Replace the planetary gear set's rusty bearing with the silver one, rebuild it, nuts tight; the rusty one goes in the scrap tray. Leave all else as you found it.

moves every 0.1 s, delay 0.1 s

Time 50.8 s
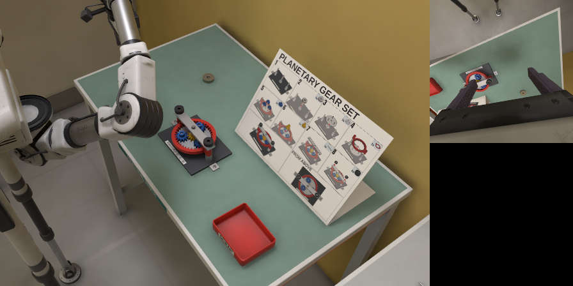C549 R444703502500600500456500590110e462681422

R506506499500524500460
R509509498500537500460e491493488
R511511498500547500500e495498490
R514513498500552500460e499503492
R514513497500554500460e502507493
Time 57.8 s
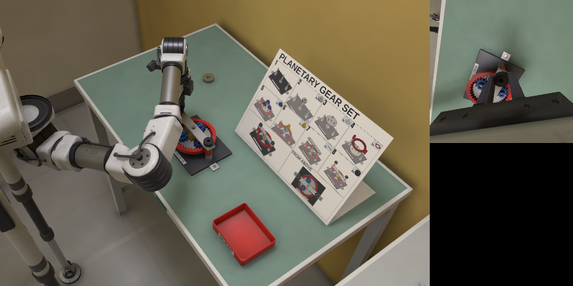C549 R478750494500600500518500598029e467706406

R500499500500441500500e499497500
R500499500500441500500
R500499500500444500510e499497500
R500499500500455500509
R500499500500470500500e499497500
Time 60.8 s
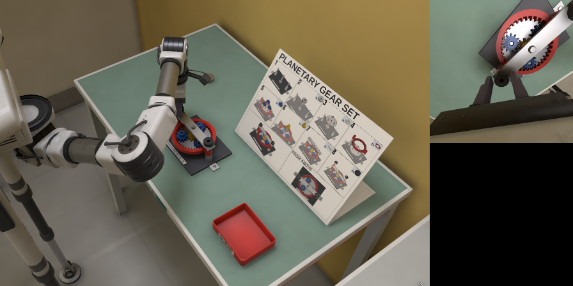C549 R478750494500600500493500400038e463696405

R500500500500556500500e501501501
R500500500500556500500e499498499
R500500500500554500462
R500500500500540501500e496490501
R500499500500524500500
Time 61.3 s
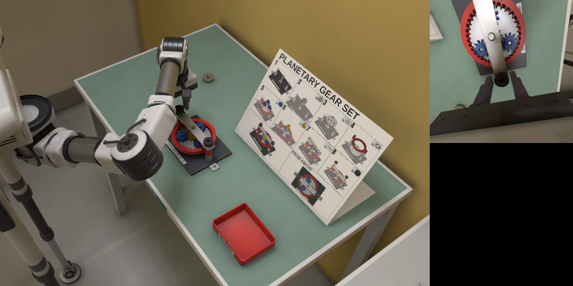C549 R478750494500600500412500453038e462693405

R500500500500510500500
hold
R500500501500501500500
hold
hold
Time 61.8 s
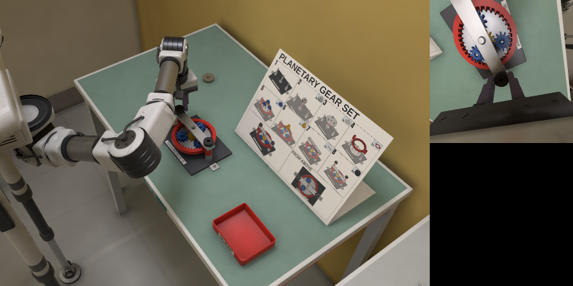C549 R478750494500600500407500462029e461692405

hold
R500500500500477500500
R500500500500455500500
R500500500500444500500
R500500500500443500500e509523501
R500500500500443500500
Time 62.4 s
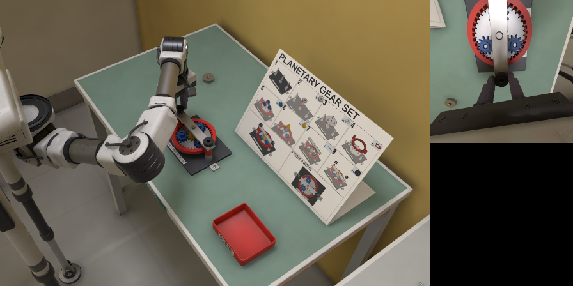C549 R478750494500600500445500416029e464700405

R500500500500443500500
R501500500500444500500
R500500500500444500500e502505501
R500500500500443500500e501502501
R500500500500443500500e501502501
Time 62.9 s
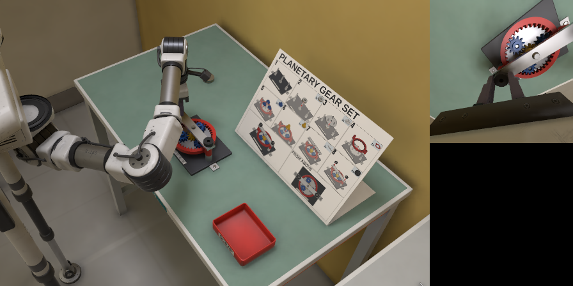C549 R478750494500600500541500409029e466706406

R501500500500443500500e499497500
R501500500500444500500
R501500500500444500500e500500500
R500500500500443499500e499497500
R500500500500443499500
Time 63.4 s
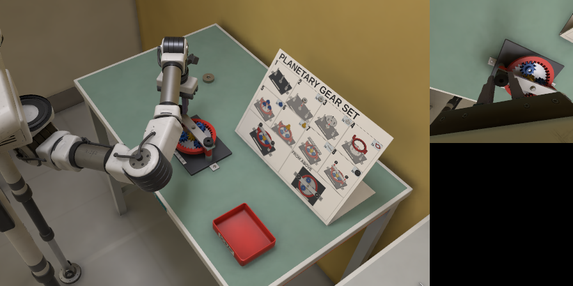C549 R478750494500600500597500476029e467706406

R500500500500444500500e499497500
R501500500500444500500
R501500500500443499500e501503501
R500500500500443500500e499498499
R500500500500443500500
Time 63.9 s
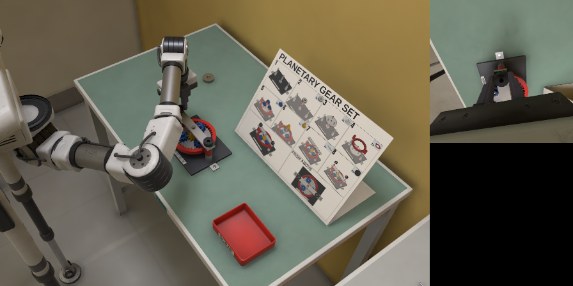C549 R478750494500600500572500569029e467707406

R500500500501443500500e499498499
R500500500501443500500e499498499
R500500500501444500500e499498499
R500500500501444500500e498496499
R500500500501443500500
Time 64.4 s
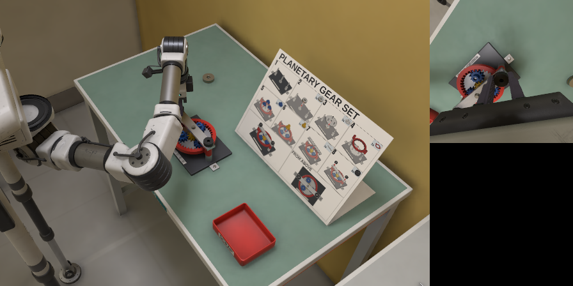C549 R478750494500600500480500598029e467706406

R500500500501446500510
R500500500501460500509
R500500500500477500500
R500500500500492500500
R500500500501505500500
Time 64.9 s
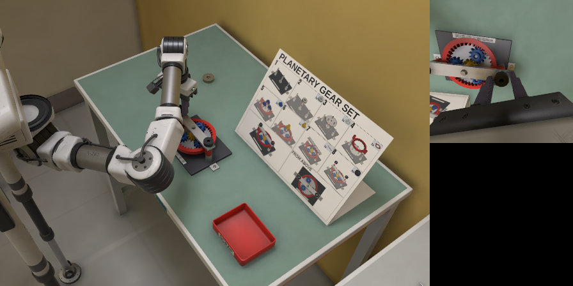C549 R478750494500600500417500556039e468709406

R500500500501526500500
R500500500500545500500
R500500501500554500500
R500500500500556500500e493479498
R500500500500556501500
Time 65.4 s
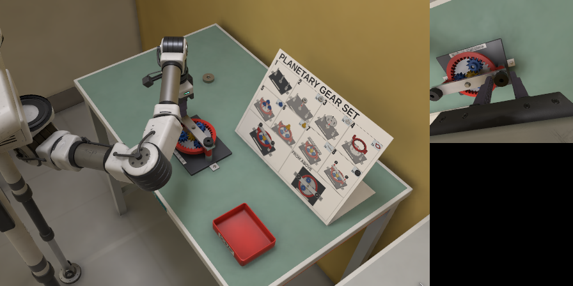C549 R478750494500600500455500589038e466705406

R500500500500556500500
R500500500501557500500
R500500500501557500500e496492499
R500500500500556500500e498496500
R500500501500556500500e501501502
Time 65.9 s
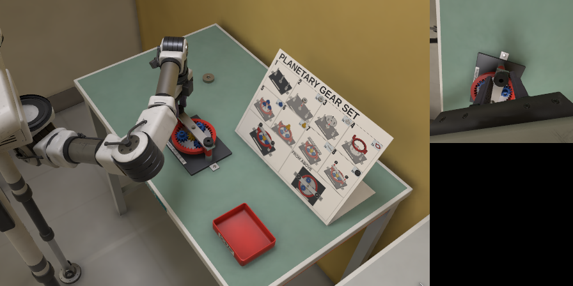C549 R478750494500600500560500580038e463696405

R500499500500556500500e500499500
R500500500500556500500e501503499
R500500499500556500500e500501500
R500500500500556500500e499498500
R500499500500556500500e500500500
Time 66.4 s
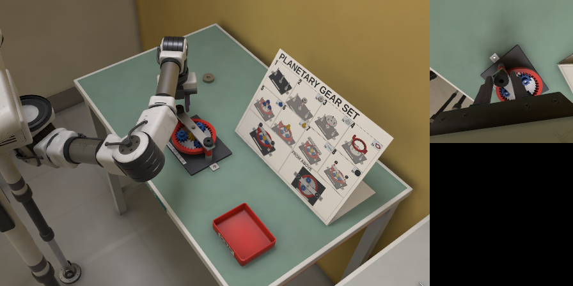C549 R478750494500600500600500494038e463695405

R500500500500557500500
R500501500500557500500e501502500
R500500500500556500500e500500500
R500500501500556500500e503507500
R501500500500556500500e500500500
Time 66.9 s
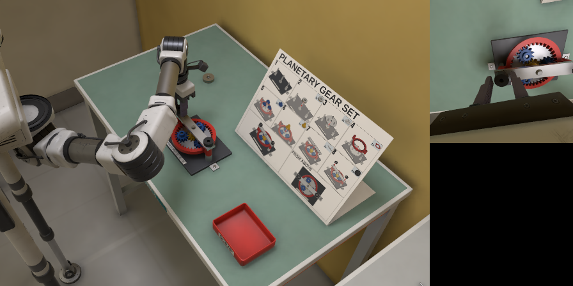C549 R478750494500600500557500418038e463696405

R500500500500556500500e501501500
R500500499500556500500e499498500
R500500500500556500500e499498500
R500500500500556500500e500500500
R500500500500557500500e498495500
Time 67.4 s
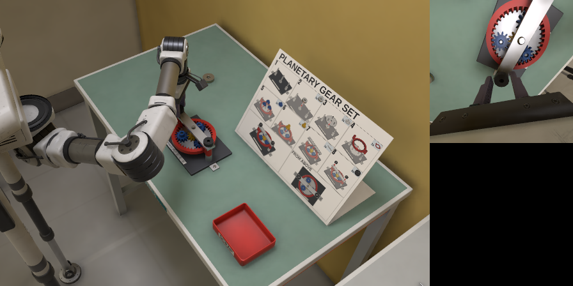C549 R478750494500600500462500408038e463695405

R500500500500554500462
R500500500500540500500e498495501
R499500500500524500500e504509500
R500501501500510501500
R500501501500503500500
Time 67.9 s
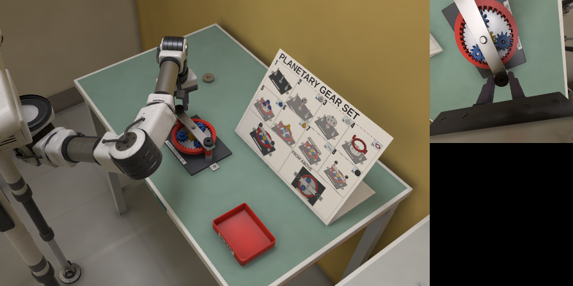C549 R478750494500600500408500461029e462694405

hold
hold
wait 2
R500500500500477500500
R500500500500454500500
R500500500500443500500e509523501
